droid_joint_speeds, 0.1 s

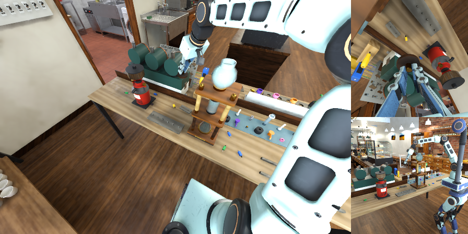R joints 0 31 55 82 -23 53 -5, 505 422 385, 24 40 -89, -87 50 -1, 15. Torso joints 384. Base. Head 30 52. Camera -14 172 714, 54 31 -79, 49 -87 0

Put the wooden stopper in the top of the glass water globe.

[0.44, -0.24, 0.30, -0.18, 0.36, 0.44, -0.56, 0.95, 0.000, 0.000, 0.000, 0.00, 0.00, 0.00]
